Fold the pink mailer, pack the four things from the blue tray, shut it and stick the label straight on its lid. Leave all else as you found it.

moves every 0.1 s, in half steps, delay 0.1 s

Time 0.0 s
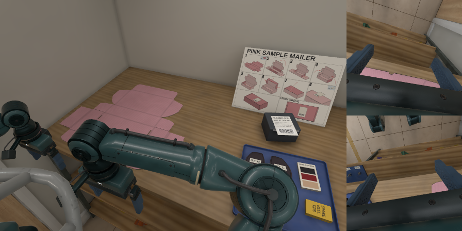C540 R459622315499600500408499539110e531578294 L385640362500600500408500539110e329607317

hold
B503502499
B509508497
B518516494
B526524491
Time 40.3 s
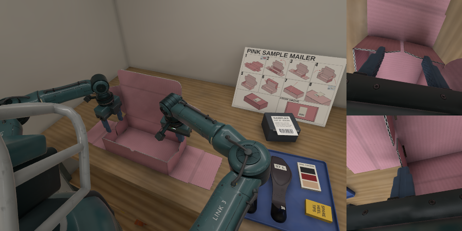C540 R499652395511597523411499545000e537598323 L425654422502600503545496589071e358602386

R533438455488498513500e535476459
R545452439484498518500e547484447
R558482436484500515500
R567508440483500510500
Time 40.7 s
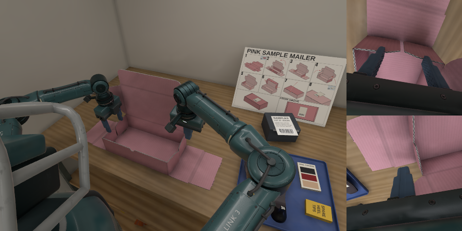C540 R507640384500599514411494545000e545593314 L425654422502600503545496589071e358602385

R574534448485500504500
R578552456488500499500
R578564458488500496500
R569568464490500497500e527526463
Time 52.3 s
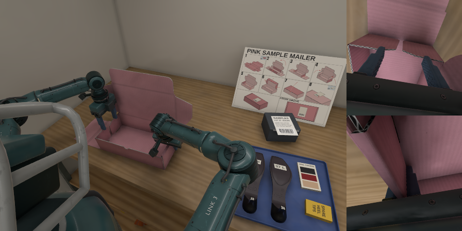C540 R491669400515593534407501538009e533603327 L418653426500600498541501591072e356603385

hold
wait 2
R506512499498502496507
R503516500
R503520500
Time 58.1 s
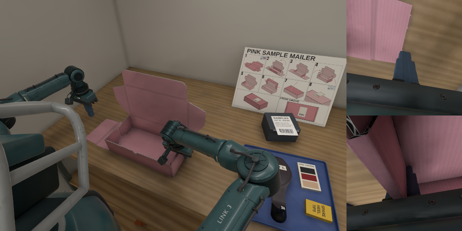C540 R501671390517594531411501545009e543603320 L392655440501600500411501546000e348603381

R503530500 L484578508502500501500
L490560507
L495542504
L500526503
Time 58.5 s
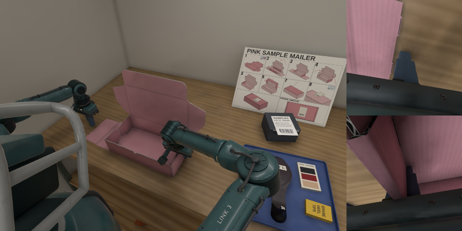C540 R501671390517594531411501545009e543603320 L388671442500600501411499546000e346608380

L503514502
L502510501
hold
hold
L507508498
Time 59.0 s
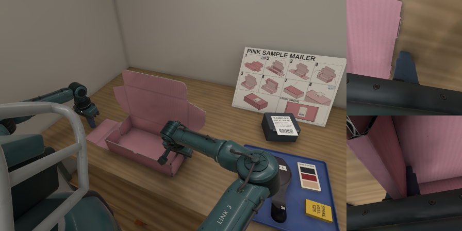C540 R501671390517594531411501545009e543603320 L388672442500600501411499546000e346609380

L514506495
L519506492
L520506493
hold
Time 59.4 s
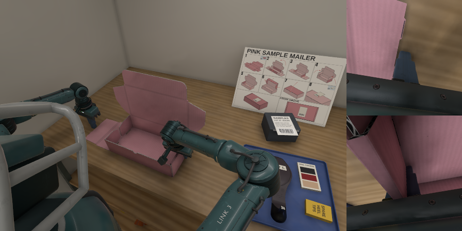C540 R501671390517594531411501545009e543603320 L390672441499600502411498546000e346609380

hold
hold
L508506499
hold
L508506499
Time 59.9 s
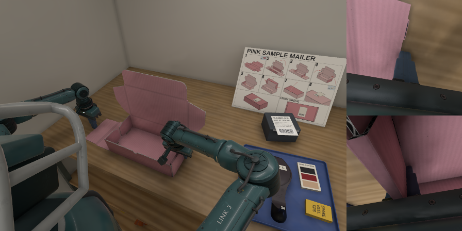C540 R501671390517594531411501546009e543603320 L391672440499600502411498546000e346609381

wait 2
L508500499497500498500
L508494499495500494500
L508486499492502484500
L511478498488502476500
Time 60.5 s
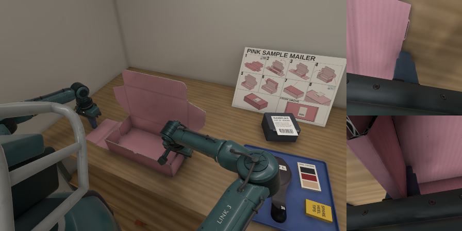C540 R501671390517594531411501546009e543603320 L391672440500600500411500546000e346609381

L515472496484500471500
L520468493484500468500
L527468490482500467500
L535472486481502466500
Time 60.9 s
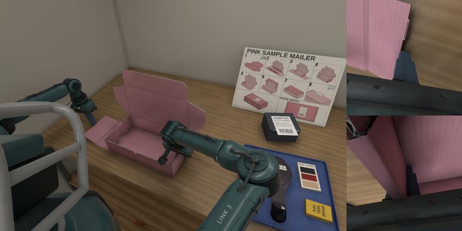C540 R501671390517594531411501546009e543603320 L392666439519598491413521545000e344610380

L544482481479502464500e505506504
L553494475481502466500e502508501
L552504477486500472500e500512503
L547512477488500479500
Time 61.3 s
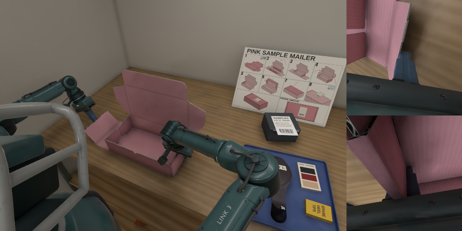C540 R501671390517594531411501546009e543603320 L400662436542588478422547541000e345612380

L542526481
R503530500501502496500 L540534480
L530530487500500500500
L516502495504498501510
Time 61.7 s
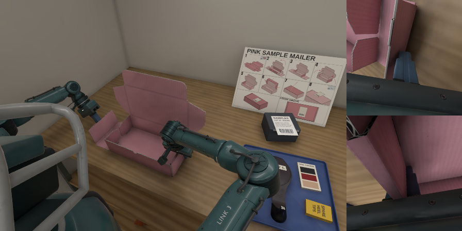C540 R501671390517593531411501546009e543603320 L407665432550583475426556538000e345614380

L516480495512496504509
L519466492518492506520
L522462491522490507500
L524462491524492508524
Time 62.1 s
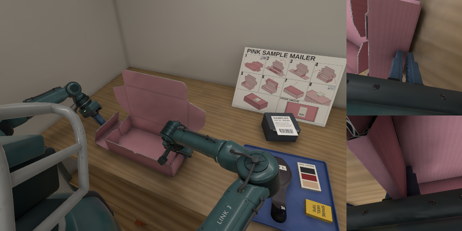C540 R501671390517593531411501546009e543603320 L410662430549586484424551540009e341613378

L526466489524492508500
L527472487522492507520
L527482487519494504500
L528486489518494503519
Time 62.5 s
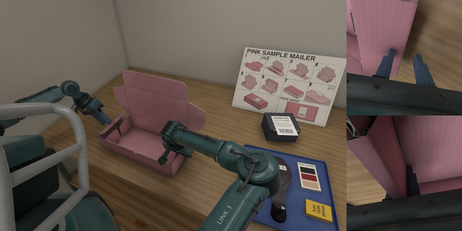C540 R501671390517593531411501546009e543603320 L415655428544590503418539542041e337610374

L530492487518494503500e496486495
L530496487516496502514e500486497
L532502487510498500500e505496504
L535508486507498500500
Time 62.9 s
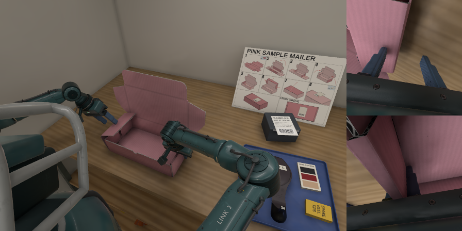C540 R501671390517593531411501546009e543603320 L421652425542589518416532544069e336608373

L537508487
L537508490
L532506494
L523506500
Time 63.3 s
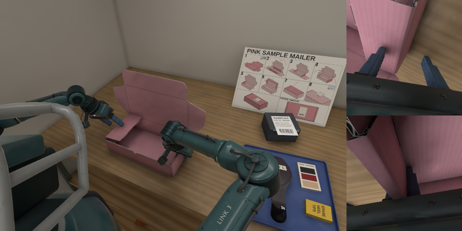C540 R501671390517593531411501546009e543603320 L428652421542588521415530544069e339607375

hold
L505504504
hold
hold
